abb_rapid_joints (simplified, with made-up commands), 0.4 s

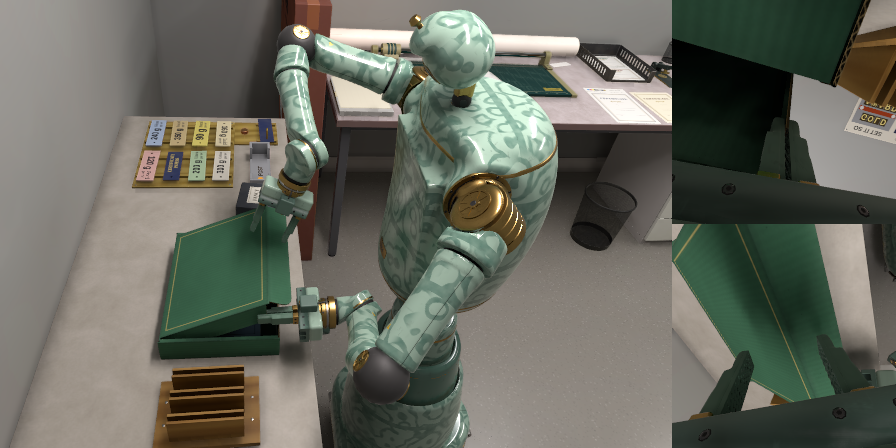R joints 112 15 -116 119 92 -75 47, 412 -20 1024, 35 8 -93, -93 13 -34, 65. L joints 53 37 -114 115 -10 -119 157, 428 157 937, 100 1 -4, -1 100 -5, 2. Torso joints 385. Base. Camera 436 915 1823, -14 -76 -63, -99 11 9
T_ROB_R: MoveAbsJ [112.5,14.8,-116.5,118.8,92.4,-74.9,47.1], v10, fine, tool0;
T_ROB_R: g_MoveTo 64.9;
T_ROB_L: MoveAbsJ [53.2,37.5,-114.4,115.2,-10.1,-119.4,156.7], v10, fine, tool0;
T_ROB_L: g_MoveTo 1.9;
Set_torso [385.0];
Set_base [0.0,0.0,0.0];

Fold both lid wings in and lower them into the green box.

T_ROB_R: MoveAbsJ [108.8,3.8,-115.7,106.9,101.0,-76.7,38.3], v150, fine, tool0;
T_ROB_L: MoveAbsJ [53.6,37.9,-114.7,115.7,-9.9,-118.5,156.8], v10, fine, tool0;
T_ROB_L: g_MoveTo 0.0;
